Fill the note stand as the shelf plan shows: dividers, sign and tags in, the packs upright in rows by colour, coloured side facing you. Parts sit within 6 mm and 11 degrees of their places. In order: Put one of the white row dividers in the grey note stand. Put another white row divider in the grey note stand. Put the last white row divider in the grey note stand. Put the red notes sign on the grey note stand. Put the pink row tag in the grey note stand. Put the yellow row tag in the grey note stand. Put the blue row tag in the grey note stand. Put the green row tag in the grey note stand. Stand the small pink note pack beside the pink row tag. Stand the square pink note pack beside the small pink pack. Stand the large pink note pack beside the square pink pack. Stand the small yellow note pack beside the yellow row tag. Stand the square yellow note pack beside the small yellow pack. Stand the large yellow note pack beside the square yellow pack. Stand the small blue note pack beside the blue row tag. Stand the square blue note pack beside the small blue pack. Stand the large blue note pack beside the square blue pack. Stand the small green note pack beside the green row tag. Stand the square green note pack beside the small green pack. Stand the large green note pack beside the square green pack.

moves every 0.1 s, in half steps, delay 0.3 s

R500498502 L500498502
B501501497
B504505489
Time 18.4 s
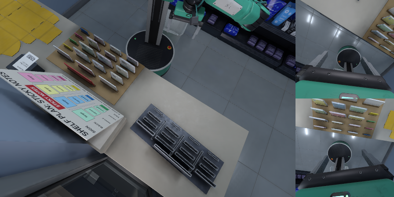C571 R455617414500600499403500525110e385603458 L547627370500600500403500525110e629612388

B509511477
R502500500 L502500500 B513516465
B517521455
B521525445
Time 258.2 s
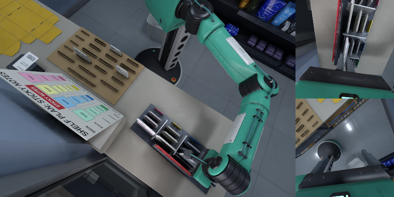C571 R413616496500600499449500586110e445603574 L558653229500600500564500577007e616617299

hold
hold
hold
hold
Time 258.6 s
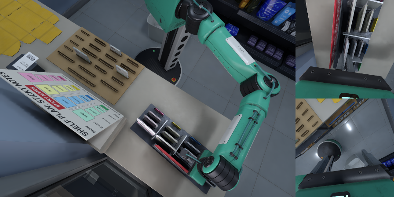C571 R413616496500600499449500586110e445603574 L558661228500600500564500577007e617617300

hold
L498496504
hold
hold
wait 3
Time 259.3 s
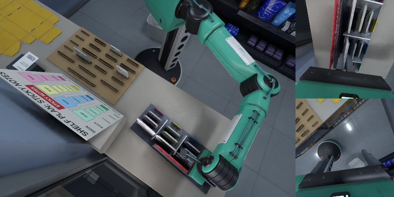C571 R413616496500600499449500586110e445603574 L558661229500600500564500577007e617617300

hold
L502498502
L502502502500502500500
L502506502
L500508502
L502510502
L502510502
L502510502
L500508502
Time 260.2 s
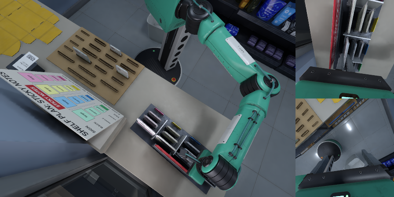C571 R413616496500600499449500586110e445603574 L558663229500600500565500576007e617617300

L500508504
L500508504
L502508502
L502508502
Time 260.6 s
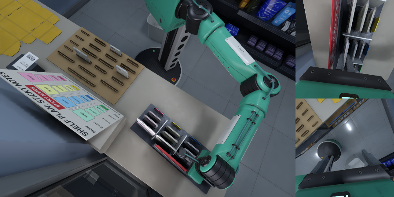C571 R413616496500600499449500586110e445603574 L558665229500600500565500576007e617617300

L500510502
L500510502
L500510502
L502508502
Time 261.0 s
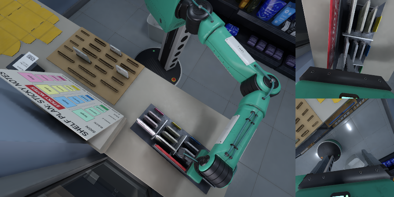C571 R413616496500600499449500586110e445603574 L558668229500600500565500576007e618617300

L502508502
L502508502
L500510502
L500506502
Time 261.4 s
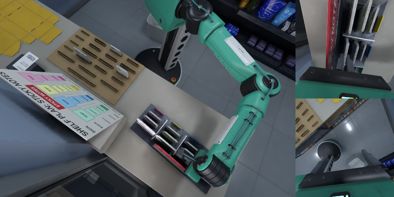C571 R413616496500600499449500586110e445603574 L558670229500600500565500576007e618617300

L500498502
hold
hold
hold
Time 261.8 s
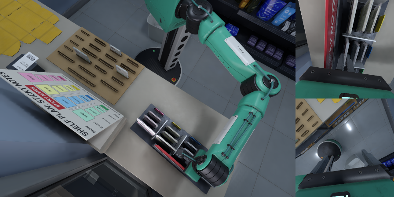C571 R413616497500600499449500586110e445603574 L558672229500600500565500576007e618617300

hold
hold
L502498502500500500515
L500498502500500500509
L500496502
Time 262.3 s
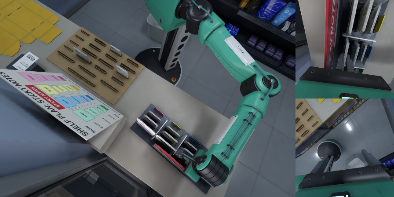C571 R413616496500600499449500586110e445603574 L558672229500600500565500576007e618617300

L500484502
L500468502
L497452510
L490444523
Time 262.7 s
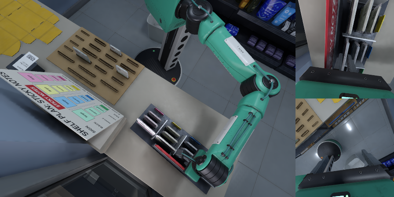C571 R413616496500600499449500586110e445603574 L558672229500600500565500576016e618617300

L474448548
L458462574500500500508
L445480593
L442494601
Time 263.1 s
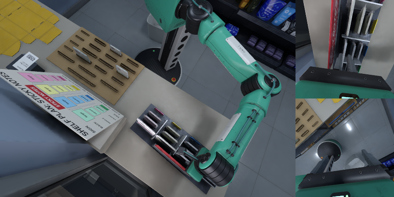C571 R413616496500600499449500586110e445603574 L556662232500600500565500576016e618617301

L442502601
L440508601502498502500
L440510603
L440510603502498500500
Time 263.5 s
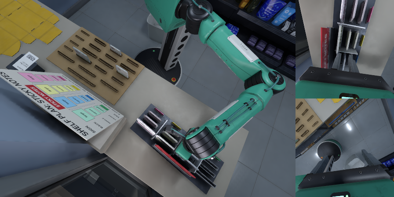C571 R413616496500600499449500586110e445603574 L545659251500600499565500576024e621615303

L440510601500496500500
L440512601
L442512601502496502500
L442510601
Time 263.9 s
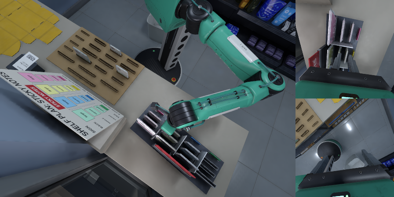C571 R413616496500600499449500586110e445603574 L532661272500600499564500577024e621615302

L442510601502496500500
L442510601502496500500
L442510599502496500500e429522468
L442510599502496500500e419518468
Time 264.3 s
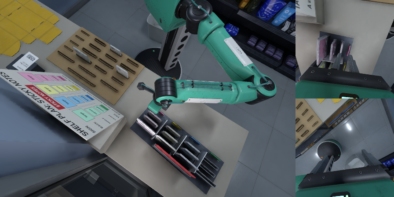C571 R413616496500600499449500586110e445603574 L520663293500600499562501579024e614618298

L442508601500496500500e407522471
L442510601500496502500e400530476
L444512599502496502500e396530480
L444512599e384530485
